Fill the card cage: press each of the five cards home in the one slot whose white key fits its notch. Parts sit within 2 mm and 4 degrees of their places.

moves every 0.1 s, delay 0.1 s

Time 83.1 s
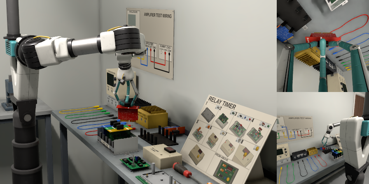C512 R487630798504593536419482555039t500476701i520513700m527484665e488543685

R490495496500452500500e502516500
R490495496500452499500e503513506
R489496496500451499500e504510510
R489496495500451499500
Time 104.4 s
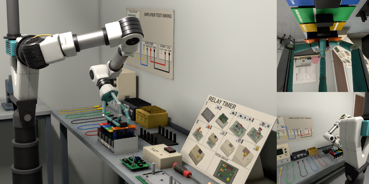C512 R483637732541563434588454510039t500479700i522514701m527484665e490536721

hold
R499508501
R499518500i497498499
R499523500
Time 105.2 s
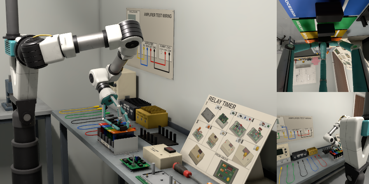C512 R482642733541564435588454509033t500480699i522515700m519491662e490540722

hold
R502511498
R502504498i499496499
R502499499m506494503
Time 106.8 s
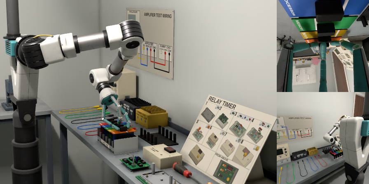C512 R482642733541564435588454509038t500478698i526518700m521489661e490540722

Rt500495501m500500501
R499500500t500496500m500500501
Rt500497500
Rt500497500
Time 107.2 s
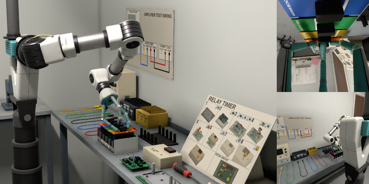C512 R482642733541564435588454509042t500471699i525517700m521489661e490540722

hold
Rt500497500
Rt500496500
hold
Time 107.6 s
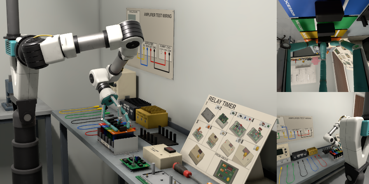C512 R482642733541564435588454509043t500469699i525517700m521489661e490540722

hold
Rt500497501
R500499499502500502500t500499501
R502497497507500506500t500500501
R504495495513500510500
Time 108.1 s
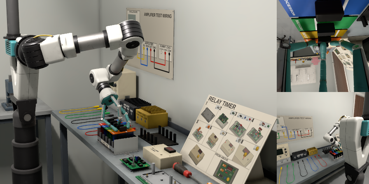C512 R482642733540565435589454509043t500469699i525517700m521489662e490540721

R505494493517501513500m500500499
R505495493519501515500m500500499e492486420
R505496493520501515500i501500500e488497414
R505497495519501514500i501499500e485507417
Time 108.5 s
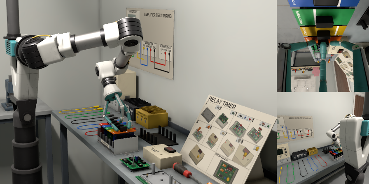C512 R484642731530580447594466501044t500469700i525517700m521489661e490536703

R504498495517501513500i502499500e484516424
R503499496513500510500
hold
R500500500504500502500
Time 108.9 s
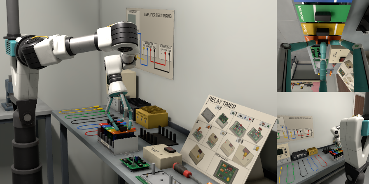C512 R485642730518591462598479496044t500469700i527516700m521489661e485538680

hold
hold
hold
hold
Rt500503500i497498500
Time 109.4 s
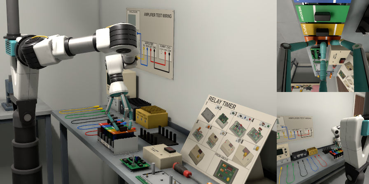C512 R485643731517592464598480495044t500469700i527516700m521489661e484539677

hold
Rt500503500i497498500
Rt500503500i497498500
Rt500503500i497498500
Rt500503500i497498500
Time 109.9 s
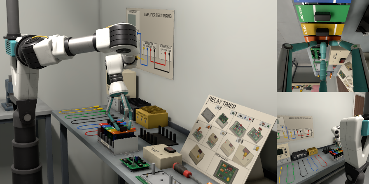C512 R485643731517592464598480495038t500473700i522513700m521489661e484539677

Rt500503500i497498500
Rt500504500i496498500
hold
Rt500505499i495497498
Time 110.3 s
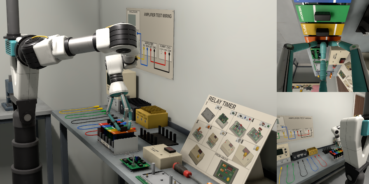C512 R485643731517592464598480495035t500476700i520513700m521489661e484539677

Rt500506499i496496499
Ri496495499
Ri497494499
Rt500506499
Rt500504499i496496499
R498500500t500506499i496495499
R498502500
R498507500i496494499
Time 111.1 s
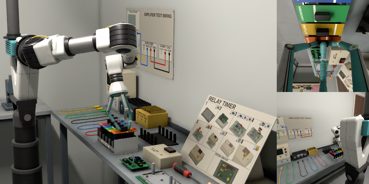C512 R485643731517592464598480495034t500477700i520513701m521489661e484539677

R499513500
R499518500
R500521500
R501521500t500501500i498495500
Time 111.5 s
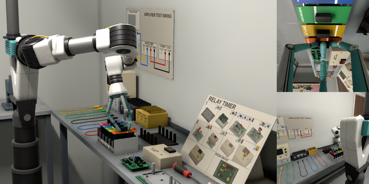C512 R484644731517592464598480495032t500480699i520515700m521489661e485540677

R503518500t500500501
R504510499t500501501
R504502499t500500501
R504497499
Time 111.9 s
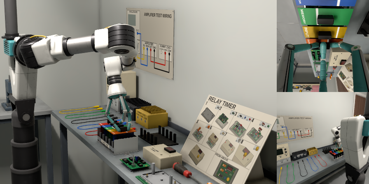C512 R483645731517592465598480496031t500482698i518518699m521489661e485541677

R503494499i499496501
R501494499
R500495500i498499500
Ri497500500
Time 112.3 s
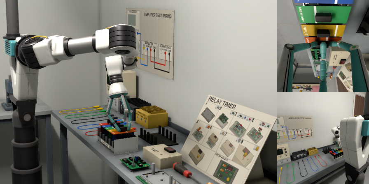C512 R484644731516592465598481496034t500477700i520514701m521489661e484541676

Rt500504499
Ri499499500
Rt500503500i500498500
Rt500497500i503502500
Rt500498499
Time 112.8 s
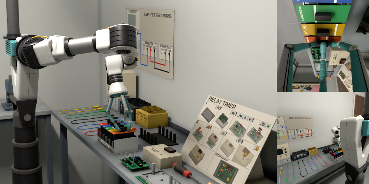C512 R484643731517592464598480495034t500476700i519514701m521489661e484540676

Rt500498499
Rt500498499i503502500
Rt500496500i503502500
Rt500495500i503501499
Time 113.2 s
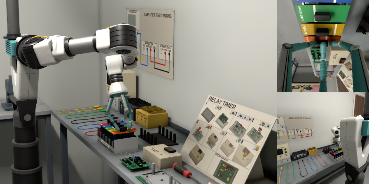C512 R485643731517592464598480495039t500473699i522517701m521489661e484540677

Ri502499499
Rt500499500i502498499
hold
hold
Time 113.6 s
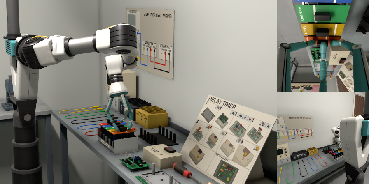C512 R485643731517592464598480495044t500468699i526516700m521489661e484540677

R498485501i501500500
R498471501
R496454500501500500500e488482483
R494447499502499499500e485480480
R493457499e487483483
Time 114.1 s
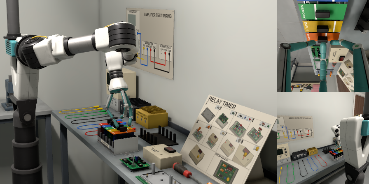C512 R484636731517592465598480495044t500468699i527516700m521489661e483537675

hold
hold
R499495501
hold
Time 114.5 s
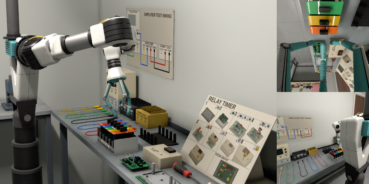C512 R483626730518592466598480496044t500468699i527516700m521489661e480533671

hold
hold
hold
R489478498503499498500t500497500i503502500m450527538
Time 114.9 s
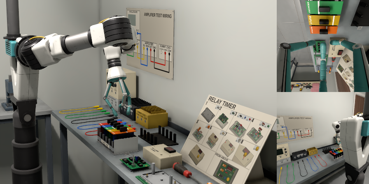C512 R483626730518592466598480496044t500468699i527516700m521489661e480533671

R480457496506498496500t500491500i508504500m446530538
R472440493509496495500t500487500i512507500m453526523
R469437492510496494500t500484500i514508500m475515504e470489457
R473445492509496495500t500484500i515508500m482511501e471491463
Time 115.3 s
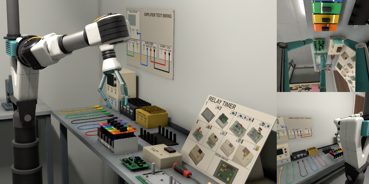C512 R478614730522594473597476497070t500457700i537521700m466520699e476530665

R479457495507497496500t500484500i515508500m483510500
R486472497t500484500i515509500m485509500
Rt500486500i513508500m487507500
hold
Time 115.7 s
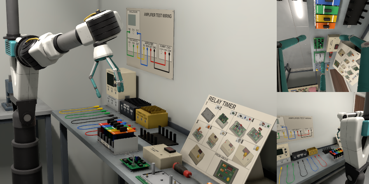C512 R473601728527594481596472498118t500434700i557533700m444533700e469527656

hold
hold
hold
hold
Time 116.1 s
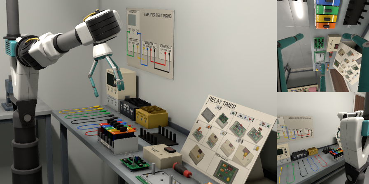C512 R472600728527594481596472498129t500429700i562536700m438535700e468527656

hold
hold
hold
hold
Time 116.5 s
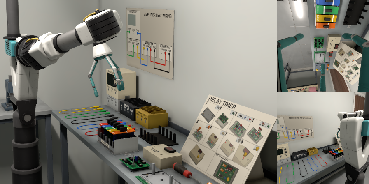C512 R472600728527594481596472498129t500429700i562536700m438535700e468527656

done
